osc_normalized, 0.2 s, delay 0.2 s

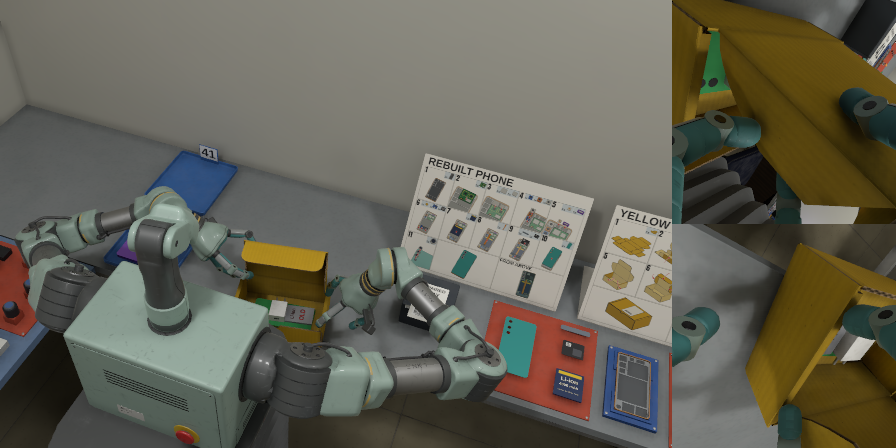R 425 -154 871, -3 49 -87, -6 87 49, 88, tips 0 -53 147, 45 23 147, -42 30 146. L 419 63 937, 8 -79 -61, 86 -26 45, 51, tips 0 47 147, 16 -16 141, -28 -12 145. Base. Camera -528 -425 2151, 68 20 -71, 34 -94 6

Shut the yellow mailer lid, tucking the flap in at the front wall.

[0.000, 0.000, 0.000, 0.000, 0.000, 0.000, -0.02, 0.000, 0.000, 0.000, 0.005, 0.009, -0.003, -0.013, -0.012, 0.003, 0.000, -0.002, -0.004, 0.000, 0.000, 0.000, 0.49, 0.000, 0.000, 0.000, 0.000, 0.000, 0.000, 0.000, 0.000, 0.000, 0.000, 0.000, 0.000]
